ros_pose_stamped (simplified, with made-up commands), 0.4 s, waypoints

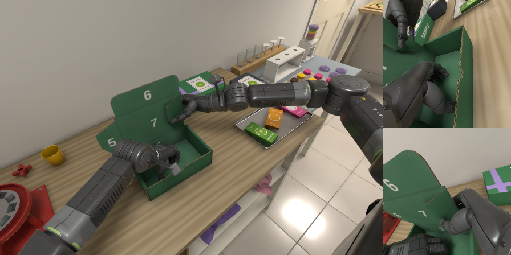R 614 -78 135, 15 87 -47, 98 -18 -1, 14, tips 15 32 123, 21 54 125, 4 68 125, -12 69 121, -28 59 109. L 527 12 16, 1 0 -100, -45 89 0, 69, tips 15 -4 124, 21 -89 125, 5 -86 124, -13 -88 122, -27 -90 109. Base. Camera 167 178 585, 57 -43 -70, -63 -77 -4
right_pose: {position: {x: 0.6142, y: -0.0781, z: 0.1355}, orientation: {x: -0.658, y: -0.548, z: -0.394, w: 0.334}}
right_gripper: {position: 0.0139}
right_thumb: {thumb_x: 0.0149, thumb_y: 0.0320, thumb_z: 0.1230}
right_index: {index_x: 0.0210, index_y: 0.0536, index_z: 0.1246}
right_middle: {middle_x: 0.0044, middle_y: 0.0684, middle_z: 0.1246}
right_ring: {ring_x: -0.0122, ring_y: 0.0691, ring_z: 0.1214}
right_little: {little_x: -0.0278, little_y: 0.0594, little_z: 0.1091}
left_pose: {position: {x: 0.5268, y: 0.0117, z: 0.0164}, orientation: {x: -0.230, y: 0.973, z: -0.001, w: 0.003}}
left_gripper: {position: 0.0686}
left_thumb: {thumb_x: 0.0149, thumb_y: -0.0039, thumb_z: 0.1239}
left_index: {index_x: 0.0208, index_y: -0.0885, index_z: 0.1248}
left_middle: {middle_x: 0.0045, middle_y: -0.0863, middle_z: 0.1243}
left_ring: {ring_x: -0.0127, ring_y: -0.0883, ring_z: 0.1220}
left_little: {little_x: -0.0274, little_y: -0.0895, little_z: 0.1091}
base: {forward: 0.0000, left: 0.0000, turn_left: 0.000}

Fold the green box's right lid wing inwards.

right_pose: {position: {x: 0.6151, y: -0.0785, z: 0.1355}, orientation: {x: -0.658, y: -0.548, z: -0.394, w: 0.334}}
right_gripper: {position: 0.0000}
right_thumb: {thumb_x: 0.0150, thumb_y: 0.0329, thumb_z: 0.1235}
right_index: {index_x: 0.0210, index_y: 0.0487, index_z: 0.1237}
right_middle: {middle_x: 0.0044, middle_y: 0.0668, middle_z: 0.1254}
right_ring: {ring_x: -0.0122, ring_y: 0.0678, ring_z: 0.1209}
right_little: {little_x: -0.0278, little_y: 0.0589, little_z: 0.1091}
left_pose: {position: {x: 0.5246, y: 0.0146, z: 0.0016}, orientation: {x: -0.229, y: 0.973, z: 0.011, w: -0.002}}
left_gripper: {position: 0.0664}
left_thumb: {thumb_x: 0.0146, thumb_y: -0.0062, thumb_z: 0.1241}
left_index: {index_x: 0.0214, index_y: -0.0875, index_z: 0.1251}
left_middle: {middle_x: 0.0043, middle_y: -0.0885, middle_z: 0.1248}
left_ring: {ring_x: -0.0126, ring_y: -0.0885, ring_z: 0.1220}
left_little: {little_x: -0.0278, little_y: -0.0909, little_z: 0.1086}
base: {forward: 0.0000, left: -0.0001, turn_left: 0.000}
